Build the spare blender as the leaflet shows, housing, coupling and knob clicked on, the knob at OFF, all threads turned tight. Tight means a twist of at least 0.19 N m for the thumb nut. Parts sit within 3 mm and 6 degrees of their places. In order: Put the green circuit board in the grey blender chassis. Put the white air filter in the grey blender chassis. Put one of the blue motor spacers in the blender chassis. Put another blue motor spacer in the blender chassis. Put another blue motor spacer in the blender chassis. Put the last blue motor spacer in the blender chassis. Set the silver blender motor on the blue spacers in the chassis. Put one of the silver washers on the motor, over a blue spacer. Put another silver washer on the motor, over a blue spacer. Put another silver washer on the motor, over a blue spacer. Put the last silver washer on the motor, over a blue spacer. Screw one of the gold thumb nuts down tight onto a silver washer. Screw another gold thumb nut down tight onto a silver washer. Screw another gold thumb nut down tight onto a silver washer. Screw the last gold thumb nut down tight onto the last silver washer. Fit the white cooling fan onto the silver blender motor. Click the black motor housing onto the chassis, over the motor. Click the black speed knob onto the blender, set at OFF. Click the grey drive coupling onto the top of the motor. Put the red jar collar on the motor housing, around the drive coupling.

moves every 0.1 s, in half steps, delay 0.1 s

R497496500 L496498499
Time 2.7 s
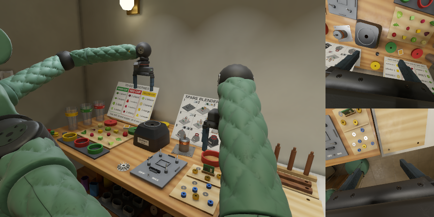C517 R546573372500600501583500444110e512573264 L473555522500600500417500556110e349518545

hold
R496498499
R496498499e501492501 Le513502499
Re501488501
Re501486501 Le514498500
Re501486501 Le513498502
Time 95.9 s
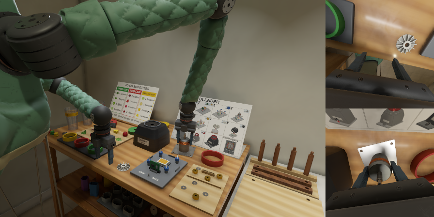C517 R534622488500600500595500467057e541456426 L436624442501600500584499446074e343551525

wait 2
R497484499
R496466497e504496489
R493432495e502472472
R486406485502502499500e499452458
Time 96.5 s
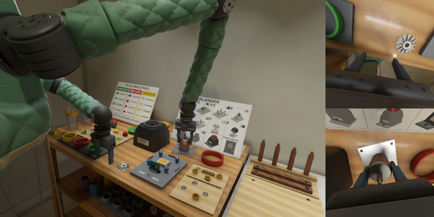C517 R534621488500600500594500467058e541454425 L436624442500600500584499446074e343551525

R470400461500508500500e506458437
R455416440500512500500e513472427
R442448424500514500500e505478451
R438474415500518500500e507492461
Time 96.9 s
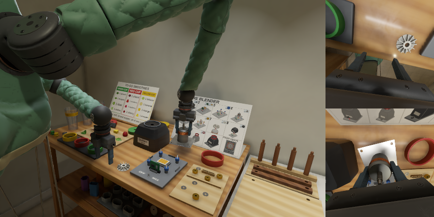C517 R529604481500600500593500463058e541442412 L436624442501600500584499446074e343551525

R434488412499518498500e516508456
R435490414500518500500e513508462
R440488420501516502500e504500476
R446490426500514500500e503502483
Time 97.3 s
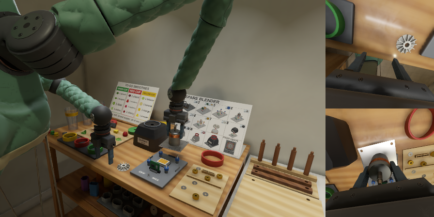C517 R516602463500600500587500451058e542438403 L436624442500600500584499446074e343551525

R459498444499510498500e509518491
R471508463500508500500e512528501
R484512481e509530509
R494510492e505524515
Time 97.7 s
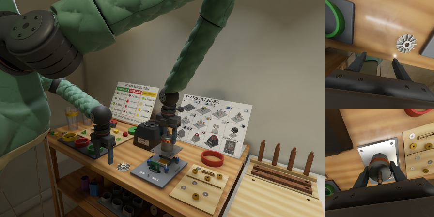C517 R508603452501600501583500444058e544439398 L436624442501600500584499446074e343551525

R498500496e499514516
R496492497e499506516
Re498506514
hold
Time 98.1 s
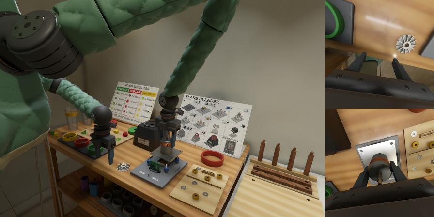C517 R508606451500600500583500444058e545442398 L436624442500600500584499446074e343551525

hold
hold
hold
hold
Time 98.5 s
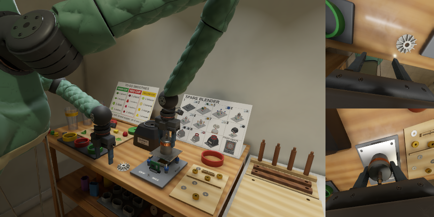C517 R507606451500600500583500444058e545441398 L436624442500600500584499446074e343551525

hold
hold
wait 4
R494492496
R492492493
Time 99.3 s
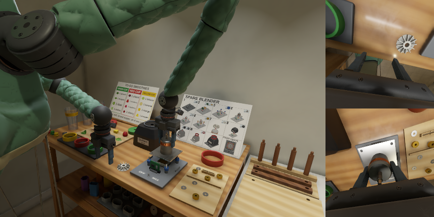C517 R507606451500600500583500444058e545441398 L436624442500600500584499446074e343551525

R490492489
R489492487
R489492487
R489492487
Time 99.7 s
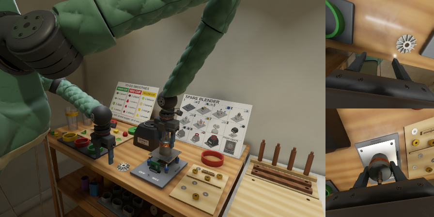C517 R506606449500600501583500444058e546442397 L436624442500600500584499446074e343551525

R488494490
R488494490
R490494489
R493496490
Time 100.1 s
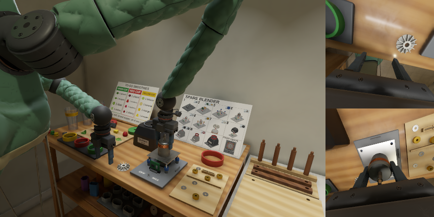C517 R504607448500600501583500444058e547444396 L436624442500600500584499446074e343551525

R495498494
R496500496
R496502497
R496502497e496512524
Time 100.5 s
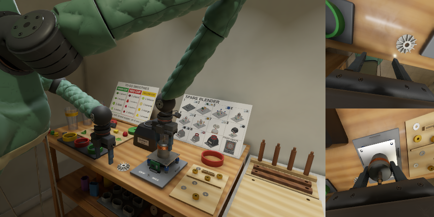C517 R504608447500600501583500444058e548446396 L436624442500600500584499446074e343551525

R496502497e495510525
R496500497
R496500497
R496500497
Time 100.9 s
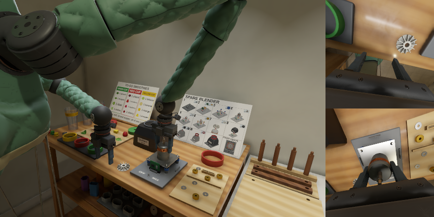C517 R504611447500600501583500444058e548448397 L436624442500600500584499446074e343551525

hold
R496494497
hold
R496492497500500500500
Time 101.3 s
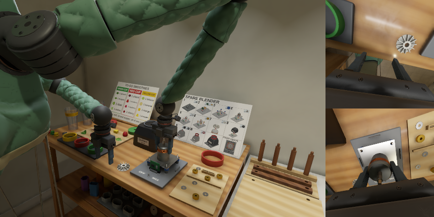C517 R504612447500600500583500444058e549449397 L436624442500600500584499446074e343551525

hold
hold
R496498497500500500510
R496498497500500500509
hold
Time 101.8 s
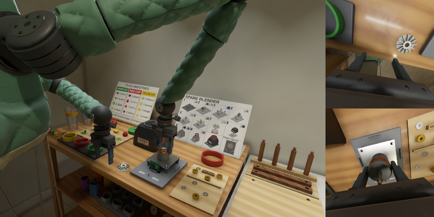C517 R504612447500600500583500444068e549449397 L436624442501600500584499446074e343551525

hold
R499492498
R498480496
R496460497
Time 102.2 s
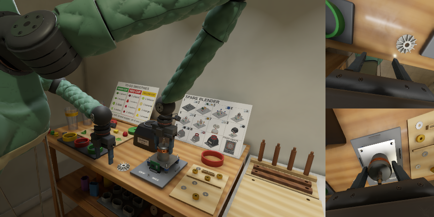C517 R504611447500600500583500444067e549449397 L436624442500600500584499446074e343551525

R496436497e470436502
R496414497e456412497
R497400495e448400486
R509416473499498498500e455416469
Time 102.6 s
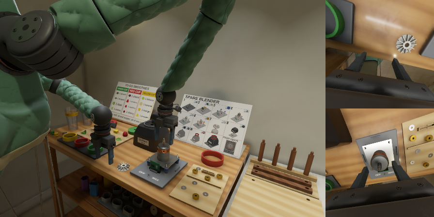C517 R504597447500600500583500444067e543436394 L436624442500600500584499446074e343551525

R528458439500496500500e476450452
R542494414500494500500
R549510406500494500500
R549516404497494499464
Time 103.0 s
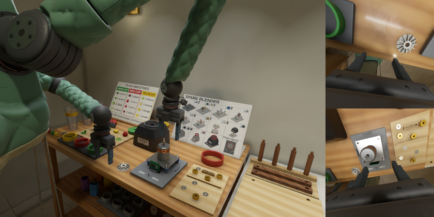C517 R510590434500600501584501446067e536423383 L436624442501600500584499446074e343551525

R547518405497494499500e497494477
R541530415499494498500e511516481
R531554431499494498500e538552472
R523578444e557588467
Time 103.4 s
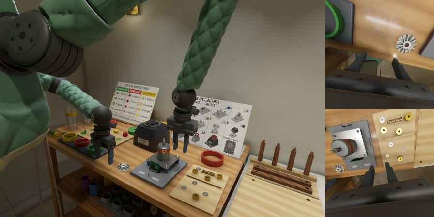C517 R521596416500600501587500450031e536422373 L436624442501600500584499446074e343551525

R515588463500498500500e563608469
R508584480
R502574490
R497562495499500498500
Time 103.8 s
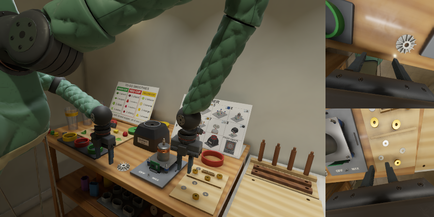C517 R524614409499600500587501451031e548441364 L436624442500600500584500446074e343551525

R496546497
R495534498
R497520499
R497508499
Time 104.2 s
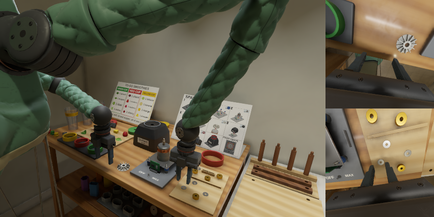C517 R524624409500600500587500451031e554456359 L436624442501600500584499446074e343551525

R496502497
hold
hold
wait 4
R500510496500494500500
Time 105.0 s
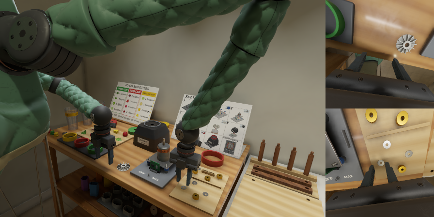C517 R524625409500600500587500451031e554458359 L436624442500600500584499446074e343551525

R502524495500490500500
R501528493
R500518496
R496508497
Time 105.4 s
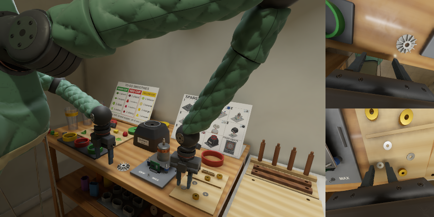C517 R525629409500600500589500455031e556462358 L436624442500600500584499446074e343551525

R496500497
hold
R496496497500500500486
hold
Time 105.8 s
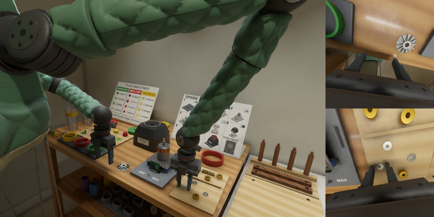C517 R525631408500600500589500455031e556464357 L436624442501600500584499446074e343551525

hold
hold
hold
hold
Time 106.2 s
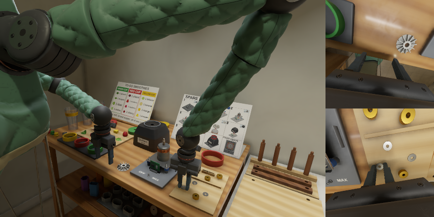C517 R525631408500600500589500455021e556464357 L436624442500600500584499446074e343551525

hold
hold
R497484499e498488514
R497464499e491466522
R496434500e479426535
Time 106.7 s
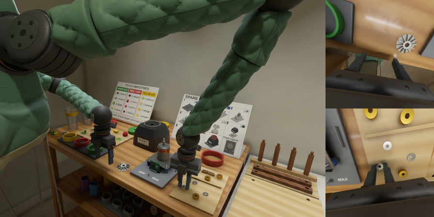C517 R525629409500600500589500455021e556463358 L436624442500600500584499446074e343551525

R496410500e466398544
R492396506e452380557
R492388511e439370566
R487392520e432374578
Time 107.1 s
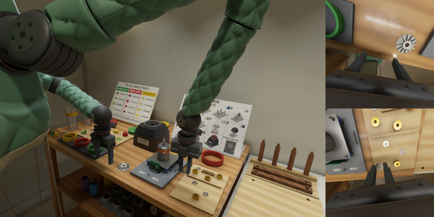C517 R524610410500600500589500455021e548442364 L436624442500600500584499446074e343551525

R483398533e427386583
R472418556500498500500e450428552
R463442574e478472536
R458470586500500500500e502506544
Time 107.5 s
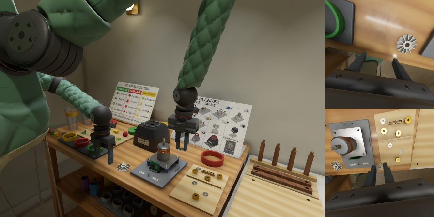C517 R520591419500600500590500456021e535419375 L436624442501600500584499446074e343551525

R455490594e517528556
R452500602e521540565
R451498604e523546564
R451502600e540570540
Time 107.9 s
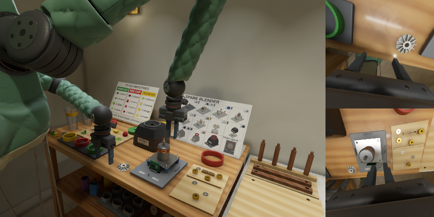C517 R511589440500600499590499456021e535421385 L436624442500600500584500446074e343551525

R451512596e546582542
R462536577e554604540
R471560559e544604556
R485568537
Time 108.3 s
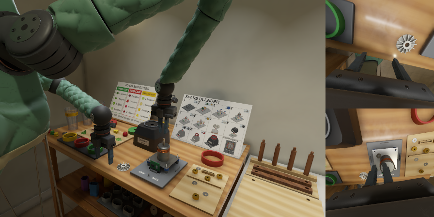C517 R502595458500600499590499456017e543436394 L436624442501600500584499446074e343551525

R490542516
hold
hold
hold
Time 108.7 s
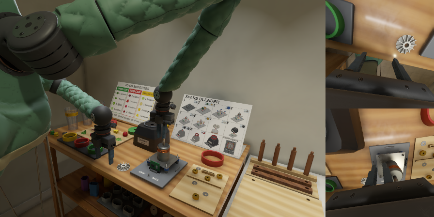C517 R501602462500600500590500456017e546446401 L436624442500600500584499446074e343551525

hold
R500498500
hold
R496498497500498500514
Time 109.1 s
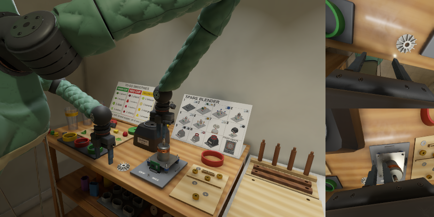C517 R501602462500600500590500456017e546446401 L436624442501600500584499446074e343551525

R495498494500484500500
R495500489500466500500
R492504484500440500500e488494530
R492510479500422500500e484490539
